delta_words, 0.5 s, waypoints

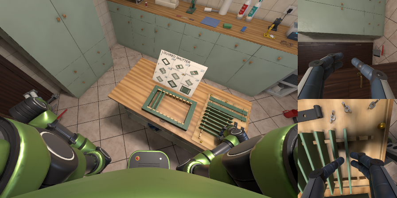R 529 867 182, 0 100 0, -50 0 -86, 14, tips 0 -16 145, 12 14 146, -12 15 147. L -582 509 304, -71 26 66, 16 96 -21, 20, tips 0 19 146, 12 -18 147, -12 -18 147. Base. Camera 931, 0 87 49, 100 0 0

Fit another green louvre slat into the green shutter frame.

R down 20 away 1 tipaway 0 close 14t500508500i500493500m500493500 L right 0 close 1t500500500i500500500m500500500 B500500500
